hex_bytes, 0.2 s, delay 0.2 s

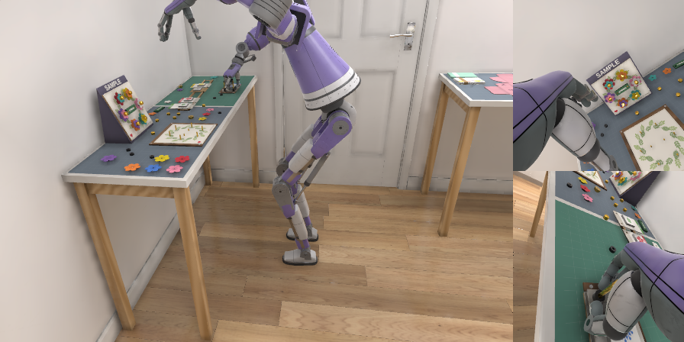R -154 535 1913, -3 100 -4, -65 -5 -76, 11, tips 18 28 106, 18 64 108, 7 44 65, -10 42 58. L -264 166 1286, 0 100 0, 99 0 -16, 96, tips 15 12 123, 21 -106 124, 4 -106 125, -13 -107 122. Base. Camera 1346, -2 48 88, 100 5 0

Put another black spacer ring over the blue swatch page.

8008008008008008009DC7E87D48038008008008007FF80F800800800800800800800800800000800800800800800800800800800800800800800800800
